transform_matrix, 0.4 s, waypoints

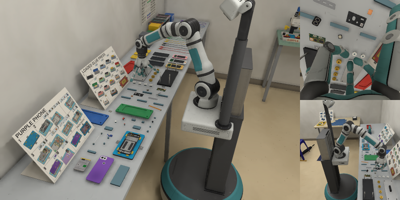R 537 -224 106, -1 1 -100, 78 -63 -1, 18, tips 0 -17 133, 113 -37 129, 10 14 133, -10 14 133, -113 -37 129. Base. Camera 19 1341 1033, 23 -79 -57, -96 -29 1
matrix: 0.629 0.778 -0.006 0.537 0.778 -0.629 0.007 -0.224 0.002 -0.009 -1.000 0.106; gripper: 0.018; thumb: 0.000 -0.017 0.133; index: 0.113 -0.037 0.129; middle: 0.010 0.014 0.133; ring: -0.010 0.014 0.133; little: -0.113 -0.037 0.129
base: 0.000 0.000 0.000

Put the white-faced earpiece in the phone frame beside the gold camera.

matrix: 0.762 0.647 0.000 0.563 0.647 -0.762 -0.002 -0.378 -0.001 0.002 -1.000 0.095
